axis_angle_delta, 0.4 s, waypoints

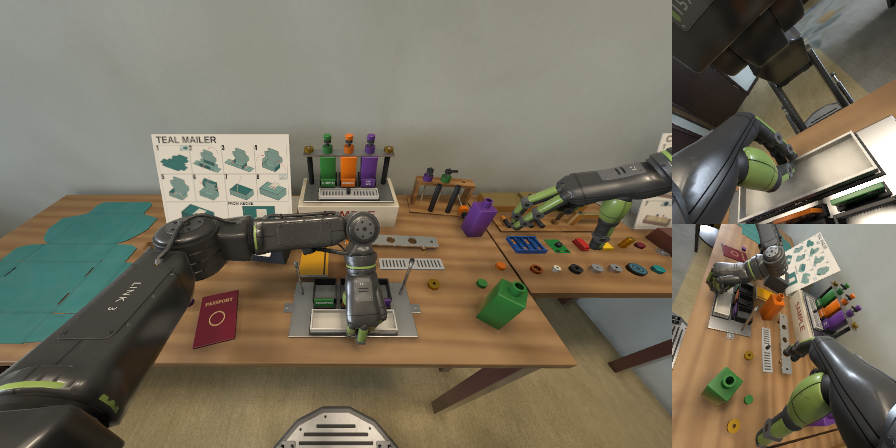R 392 -401 241, 0 0 -100, 47 88 0, 96, tips 15 -12 123, 23 106 124, 6 106 125, -10 40 66, -21 39 60. L 305 -40 35, -6 1 -100, 99 8 -6, 0, tips 15 -39 124, 24 -51 126, 6 -53 124, -10 -43 56, -22 -42 51. Base. Head 0 43. Camera 105 -3 530, 73 0 -68, 0 -100 0

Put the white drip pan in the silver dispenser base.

right position: 0.0 0.0 0.0; rotation: -0.56 -0.83 0.02 0.2; thumb: 0.0 0.0 0.0; index: -0.1 0.0 0.0; middle: -0.1 0.0 0.0; ring: 0.0 0.0 0.0; little: 0.0 0.0 0.1
left position: 0.0 0.0 -0.4; rotation: -0.64 0.24 -0.73 0.1; thumb: 0.2 -1.6 -0.6; index: -0.3 0.9 -0.4; middle: 0.0 0.5 -0.2; ring: 0.0 0.1 0.1; little: 0.0 0.0 0.0
base: 0.0 0.0 0.0
head: 0.1 0.0
